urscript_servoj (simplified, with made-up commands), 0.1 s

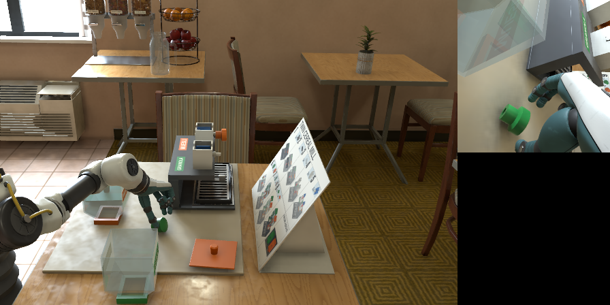R joints -15 28 105 7 -51 1, 383 -414 818, 4 -34 -94, 99 12 0, 56, tips 15 11 124, 24 82 125, 6 83 125, -10 40 66, -21 39 60. Torso joints 421. Base. Camera -535 -1000 1516, 84 35 -42, 40 -92 2
servoj([-0.2543, 0.4915, 1.8253, 0.1202, -0.8980, 0.0104])
rq_move(105)
set_thumb([0.015, 0.011, 0.124])
set_index([0.024, 0.082, 0.125])
set_middle([0.006, 0.083, 0.125])
set_ring([-0.010, 0.040, 0.066])
set_little([-0.021, 0.039, 0.060])
set_torso([0.421])
set_base([0.000, 0.000, 0.0000])

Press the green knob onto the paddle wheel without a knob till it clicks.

servoj([-0.2519, 0.4895, 1.8234, 0.1198, -0.8985, 0.0083])
rq_move(104)
set_index([0.024, 0.083, 0.125])
set_base([0.000, 0.000, -0.0001])
